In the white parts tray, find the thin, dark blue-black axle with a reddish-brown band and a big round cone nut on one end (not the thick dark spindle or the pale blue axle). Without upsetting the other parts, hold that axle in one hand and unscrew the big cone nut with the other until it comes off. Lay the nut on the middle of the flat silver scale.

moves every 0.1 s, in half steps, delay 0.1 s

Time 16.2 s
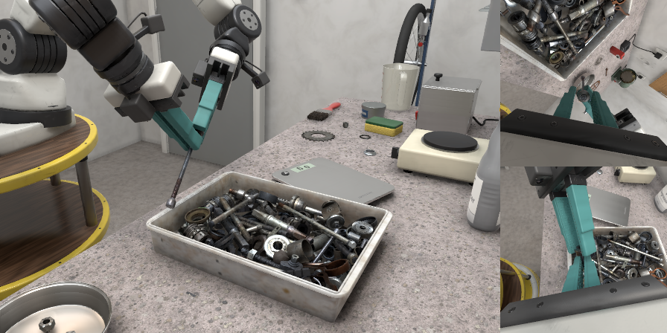C523 R479559415543580541587475458006e383450407 L479556418476554419525423441029e436455486

hold
hold
L496500501489524461500
L496500501478550425500e503502503
L498498501473560412500
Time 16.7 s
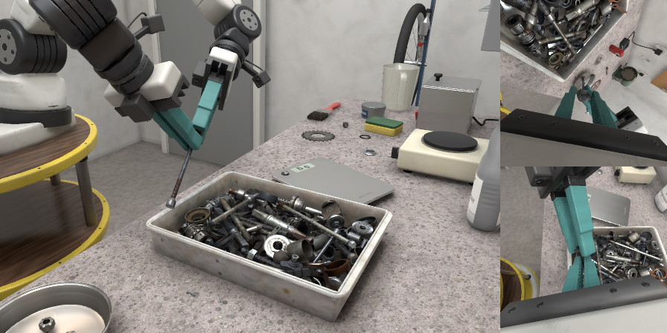C523 R479559415543580542587475458006e383450407 L479556418476554419502417444029e436455487

L497498499473560412500
L498498501472560410500
L498498501472560410500
L497498499472560410500
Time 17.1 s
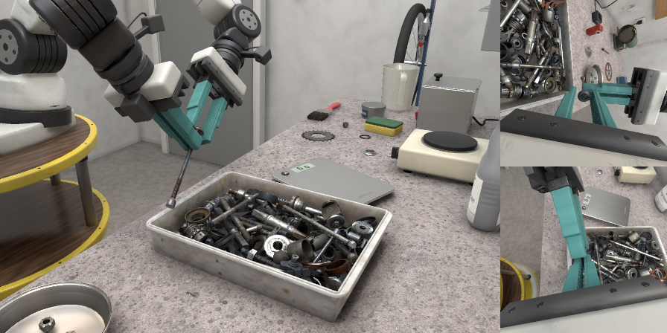C523 R479559415543580542587475458006e383450407 L479556418476554419436429471029e436455489

L498500501473560412500
L498500501473560412500
L497498499472560410500
L496498501472560410500
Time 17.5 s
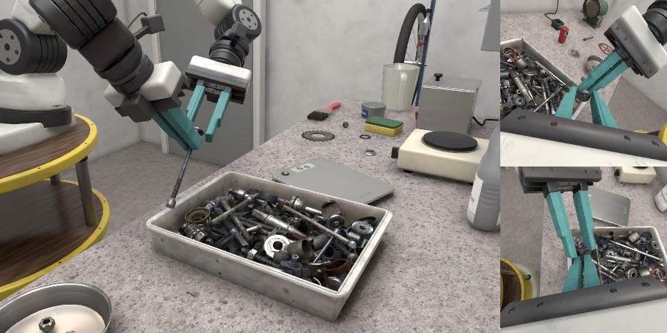C523 R479559415543580542587475458006e383450407 L479556418476554419403493524029e438456494

L496498501472560410500
L498498501472560410500
L498498501475560411500
L498498501475560411500
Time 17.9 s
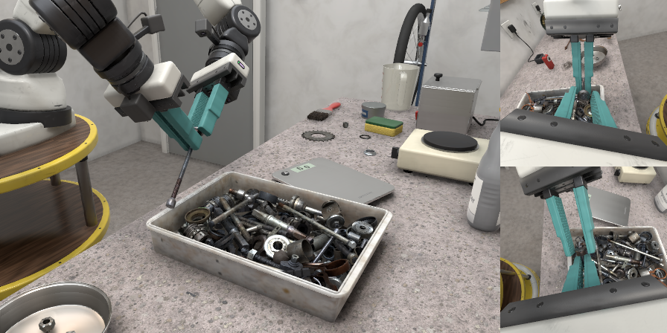C523 R479559415543580542587475458006e383450407 L479556418476554419441558556029e438456498

L497498499472560410500
L498500501472560410500
L497498499473562412500
L497498499473562412500
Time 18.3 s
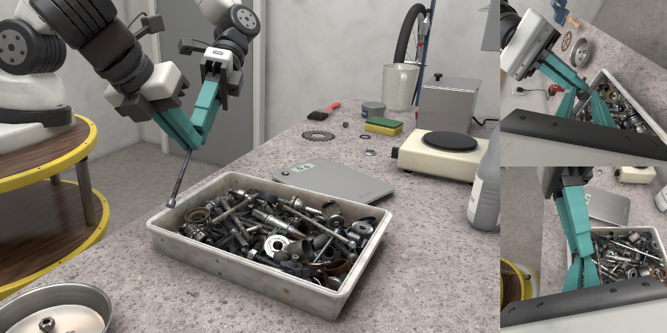C523 R479559415543580542587475458006e383450407 L479556418476554419518584551029e440457502

L497498499472560410500
L496498501472560410500e505506513
L496498501472560410500
L497498499472560410500
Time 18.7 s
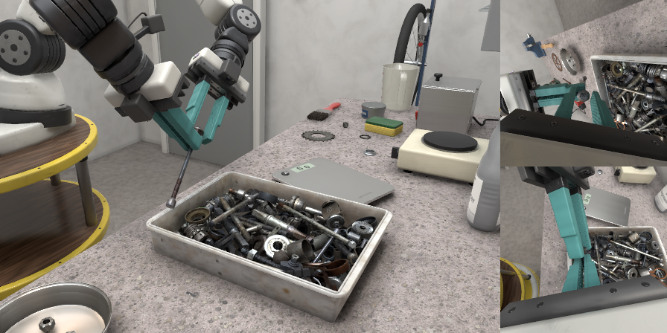C523 R479559415543580541587475458006e383450407 L479556418476554419583554512029e441458506

L498500501473560412500
L498498501473560412500
L498498501472560410500
L497498499472560410500
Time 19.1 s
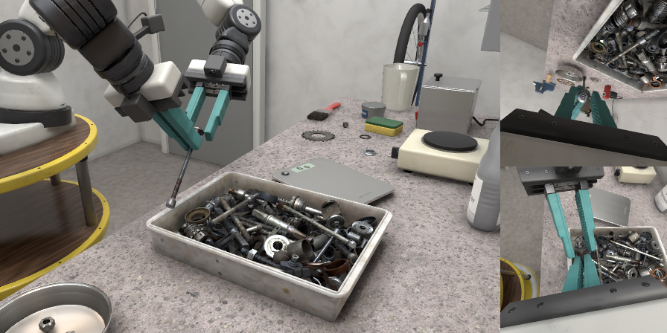C523 R479559415543580542587475458006e383450407 L479556418476554419593489465029e442460511

L497500499474558414500
L496500501477548427500e514520535
L496500501484538444500e523542566
L496500500485532452500e533566592
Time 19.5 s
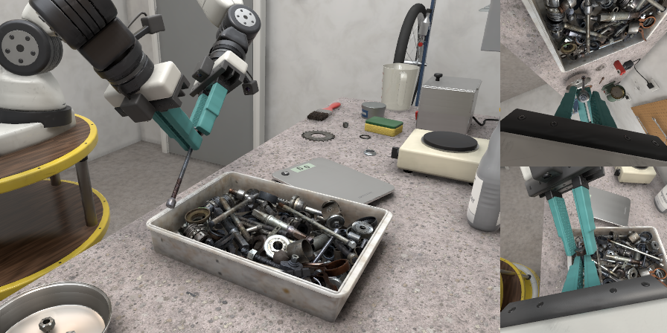C523 R479559415543580542587475458006e383450407 L479557418476554420551436442029e445465521

L498498501483536447500e537588602
L496496500477546434500e540614605
L500494500477546432500e537624591
L502494499486526456500e522582549
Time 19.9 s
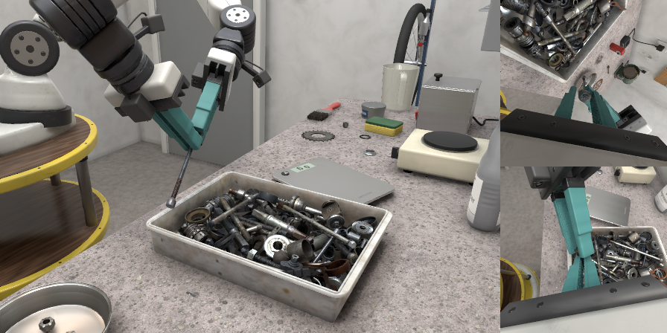C523 R479559415543580541587475458006e383450407 L479557418475554420507418443029e450481538

L499496498496508484500e508530514
hold
L496500500500500500471
hold
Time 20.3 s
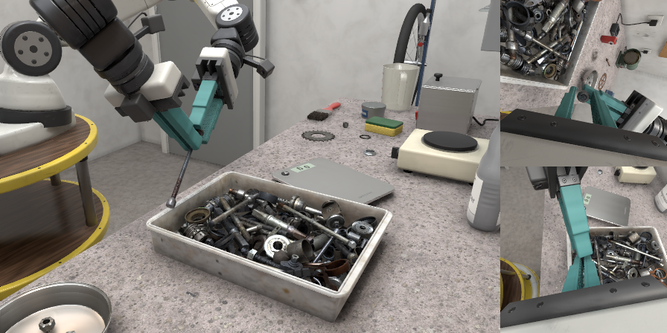C523 R479559415543580541587475458006e383450407 L480556418476554419484416448029e453491545

hold
hold
hold
hold
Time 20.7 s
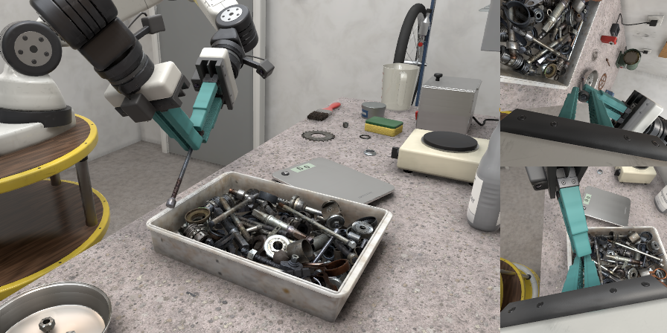C523 R479560415543580541587475458006e383450407 L480556418477554419485416448021e453491545

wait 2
L496498500511476537500e506506498
L496498500524450575500e503494490
L496498500527442588500e497470477
L496498500527440588500
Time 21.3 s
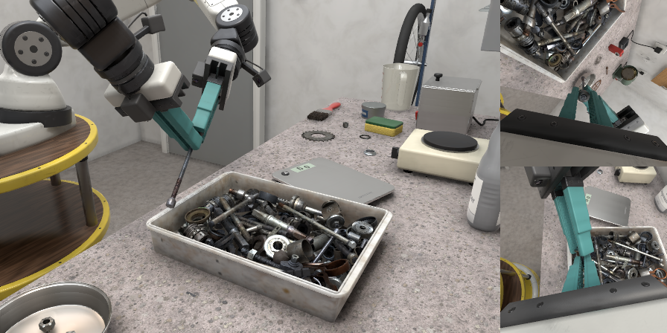C523 R479559415543580542587475458006e383450407 L479556418476554419537428441021e452488543

L497498499528440590500
L497498499528442590500
L497498499529442588500
L496498500529442588500
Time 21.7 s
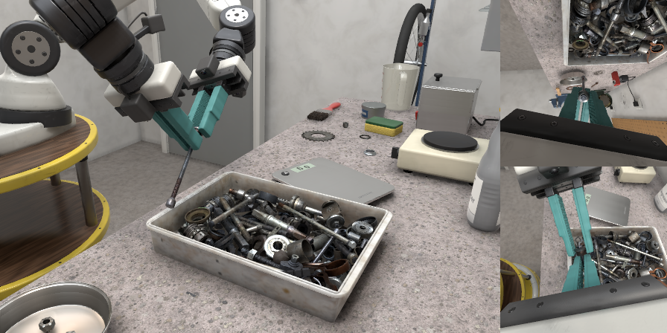C523 R479559415543580541587475458006e383450407 L480556418476554419592484463021e449478536

L496498500527440588500
L497498499528440590500
L497498499528442590500
L497498499527442588500
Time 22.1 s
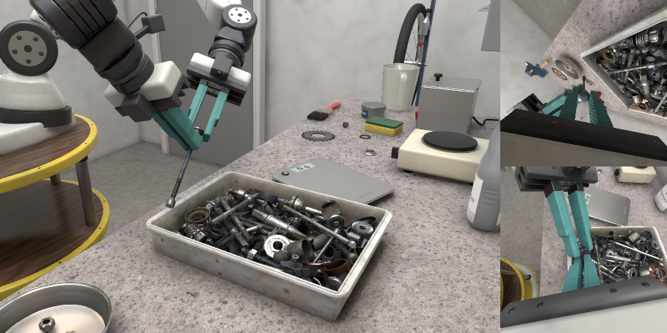C523 R479559415543580541587475458006e383450407 L479556418476554419585551509021e446469527

L498498501527440588500
L498498501527440588500
L497498499527440588500
L497498499527440588500
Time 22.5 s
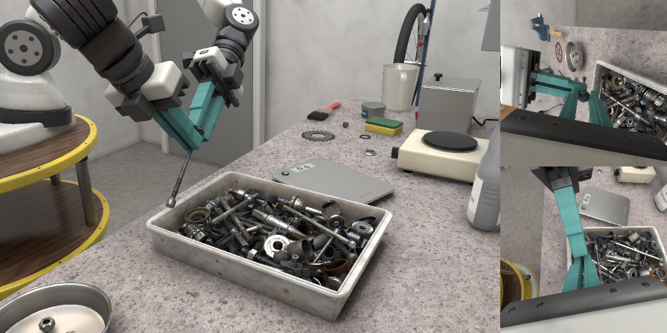C523 R479559415543580541587475458006e383450407 L479556418476554419533583546021e444465521

L498498501527440588500
L498500501527440588500
L498500501527440588500
L498500501527440588500
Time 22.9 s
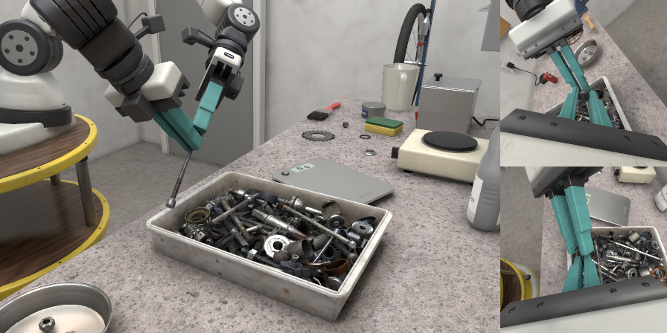C523 R479560415543580541587475458006e383450407 L479556418476554419446561557021e442460512

L498498501528440590500
L498498501528440590500
L497498499527440588500
L497500499527440588500
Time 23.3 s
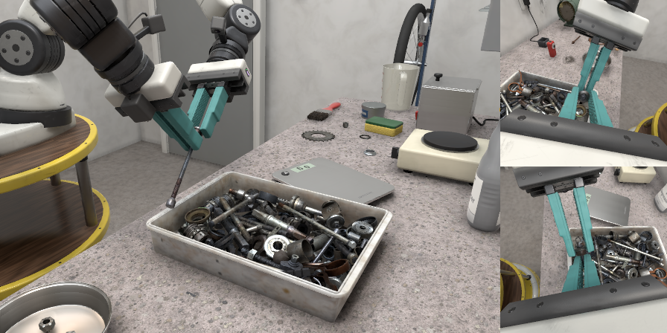C523 R479560415543580541587475458006e383450407 L479556418477554419404498527021e440458507

L498500501528442590500
L498500501528442590500
L498500501527440588500
L496498501527440588500
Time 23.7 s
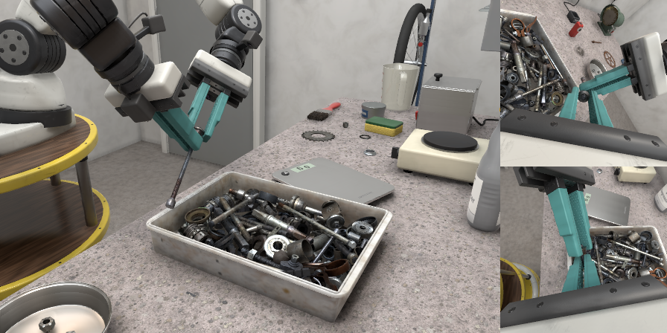C523 R479560415543580541587475458006e383450407 L480556418476554419426436479021e439457502

L496498501528440590500
L497498499528440590500
L497498499527440588500
L496498501525446583510
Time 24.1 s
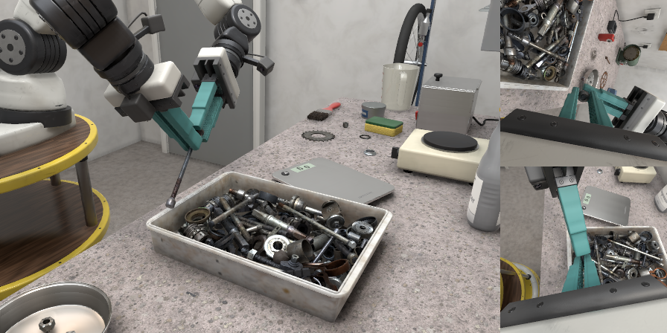C523 R479560415543580541587475458006e383450407 L480556418477554419497416445021e438456497

L496498501517466552508
L497498499507488519500
hold
L498500501
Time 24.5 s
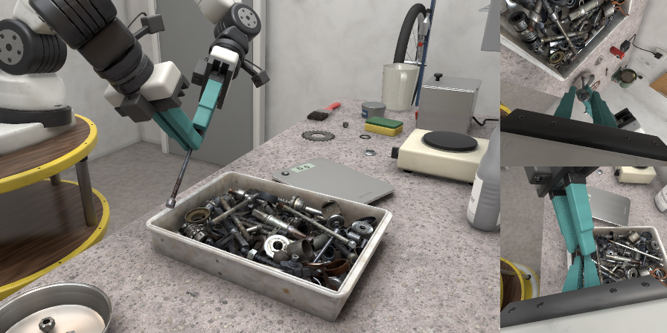C523 R479559415543580541587475458006e383450407 L479556418476554420525423441029e438456496

hold
hold
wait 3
L497498499487526462500
L497498499476550425500
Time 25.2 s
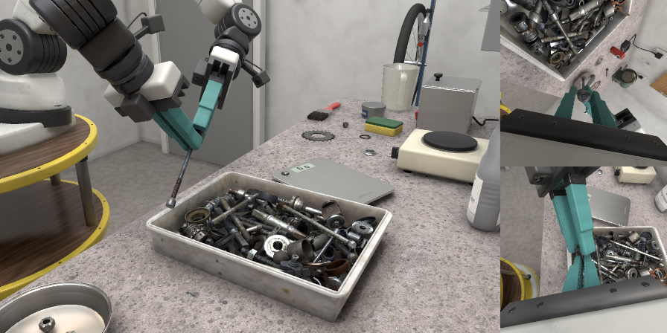C523 R479559415543580541587475458006e383450407 L480556418476555420524423441029e438456496

L498498501473558412500
L496498501473560412500
L496498501472560410500
L497498499472560410500
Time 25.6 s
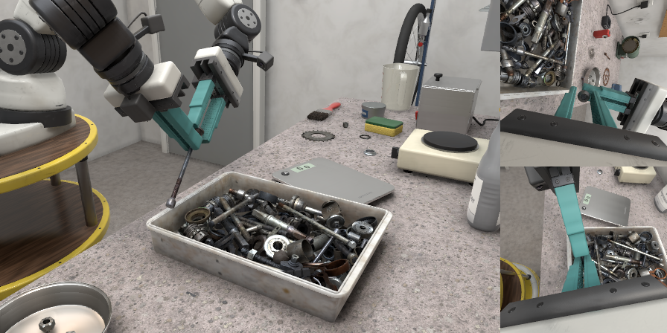C523 R479559415543580542587475458006e383450407 L479556418476554419453421461029e439456499

L498498501472560410500
L498500501473560412500
L498500501473560412500
L497498499472560410500
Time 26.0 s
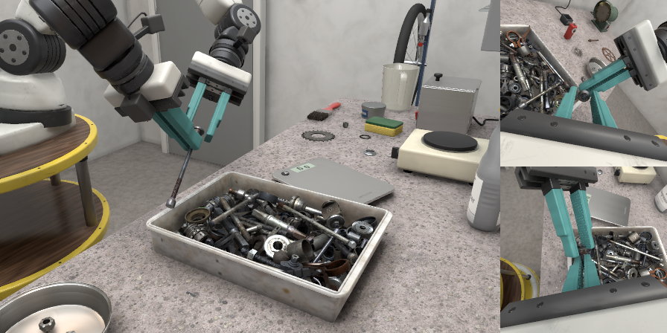C523 R479559415543580541587475458006e383450407 L479556418476554419404476512029e440458504

L497498499472560410500
L496498501472560410500
L496498501472560410500
L498498501475560411500
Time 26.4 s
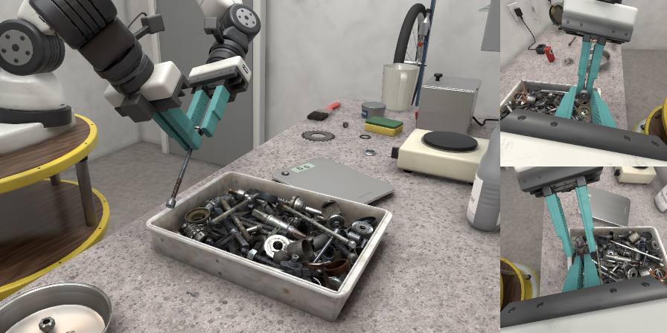C523 R479559415543580542587475458006e383450407 L479556418476554419426544551029e441459509

L497498499475560411500
L497498499472560410500
L498500501472560410500
L498498501473560412500
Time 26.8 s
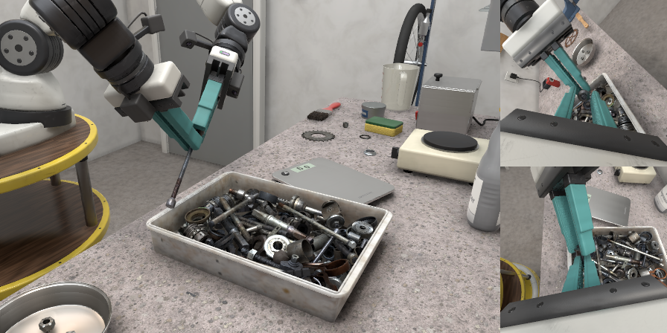C523 R479559415543580542587475458006e383450407 L479556418477554419498583556029e443462515

L496498501473562412500
L498498501472560410500
L497500499472560410500
L496498500475560411500e515530537
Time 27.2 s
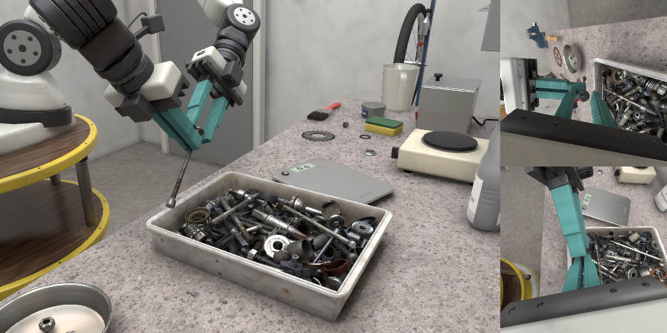C523 R479559415543580542587475458006e383450407 L480556418476554419563572529029e444464520

L497498499473560412500e516532539
L498498501472560410500e515534537
L496498500472560410500
L496498500473560412500
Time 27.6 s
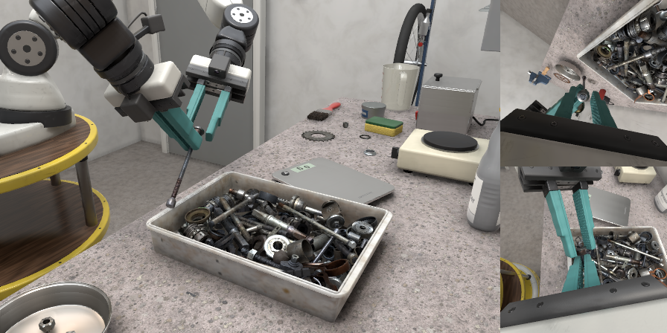C523 R479559415543580541587475458006e383450407 L479556418476554419597506476029e447472531

L497498499473560412500
L500498500473560412500
L498498501473560412500
L496500500473560412500
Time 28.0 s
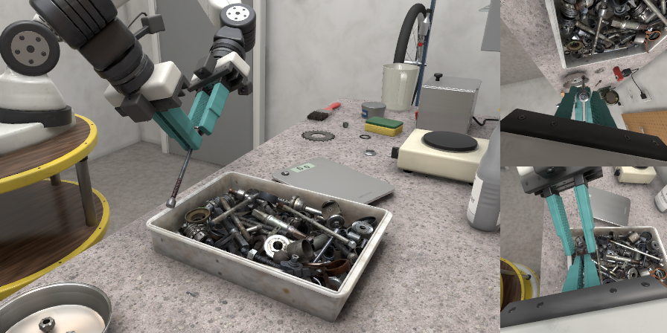C523 R479559415543580541587475458006e383450407 L480556418476554420559442443029e450482539

L496500500471560412500e525590550
L496498500473556418500e527616556
L501498502483532447500e518582534
L500498500494510481500e507530508
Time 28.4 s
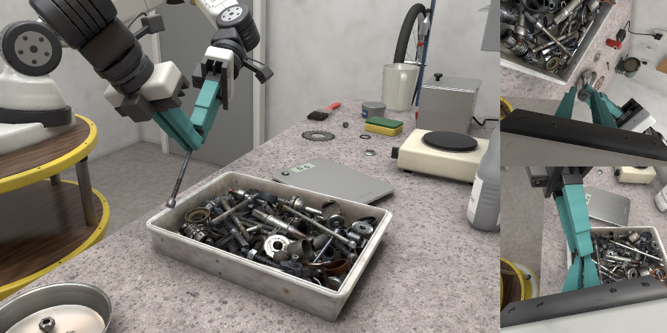C523 R479559415543580541587475458006e383450407 L479556418475554420494416446029e454497547

hold
L495500498500500500471
L496500500
hold
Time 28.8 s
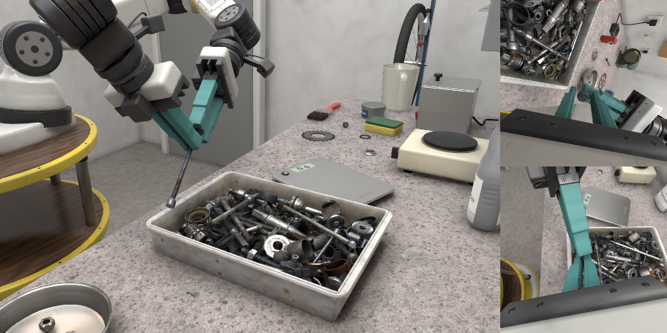C523 R479559415543580541587475458006e383450407 L479556418476554419484416448029e454500549

hold
hold
hold
L497498499511474539500e501496493
L497498499524450575500e498472484
